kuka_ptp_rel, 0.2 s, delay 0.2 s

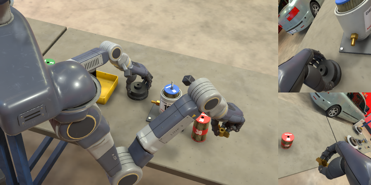R joints 9 28 6 101 2 -93 -7, 531 -286 243, 0 0 -100, 99 -12 0, 14, tips 16 32 124, 24 60 125, 7 61 125, -10 43 56, -22 42 51. L joints -4 23 10 65 10 -54 -24, 588 191 37, -1 0 -100, -97 23 1, 66, tips 16 -8 125, 21 -88 126, 3 -89 125, -13 -85 122, -28 -87 109. Torso joints 680. Base. Camera -201 -782 1145, 47 57 -67, 79 -61 4

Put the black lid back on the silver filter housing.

R: PTP_REL {A1 0.00, A2 0.03, A3 0.00, A4 -0.07, A5 -0.01, A6 0.03, A7 0.00}
R: GRIP(0.0)
L: PTP_REL {A1 -1.89, A2 1.96, A3 -1.04, A4 4.81, A5 -2.23, A6 -6.18, A7 4.18}
L: GRIP(50.6)
L: SET_ring({ring_x -0.1, ring_y 0.9, ring_z -0.5})
